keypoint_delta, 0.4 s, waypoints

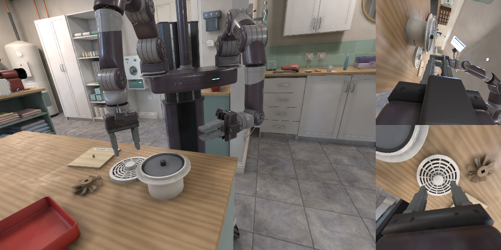R -223 285 554, 0 100 -1, -85 -1 -52, 59. L 35 251 561, -87 3 -49, -2 -100 -2, 21. Base. Camera 374, -3 36 93, 100 7 0

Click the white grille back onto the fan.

R500561500 L500500500 B500500500
